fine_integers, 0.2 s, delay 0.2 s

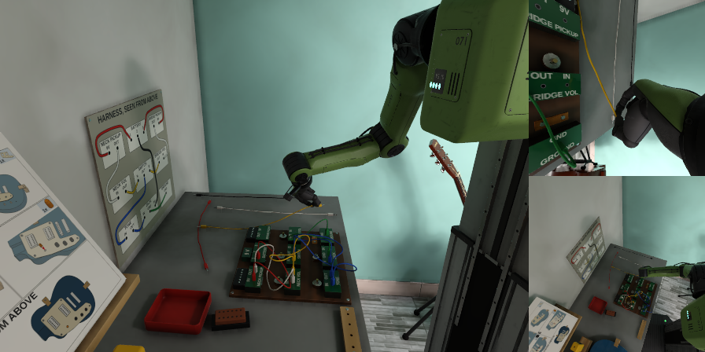R 200 -432 890, -68 0 -73, 28 -92 -26, 0, tips 15 40 104, 20 52 107, 7 45 63, -10 43 55. Base. Camera 522 524 1412, -14 -91 -38, -99 16 -2
19963,-43155,89027,-27413,-5490,10735,0,1507,4008,10394,2041,5212,10689,661,4491,6252,-1006,4310,5541,0,0,0

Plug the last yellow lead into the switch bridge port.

21393,-41511,91364,-28100,-9251,8660,0,1883,4827,10150,2098,4298,10254,659,4493,6242,-1008,4313,5529,6,0,4
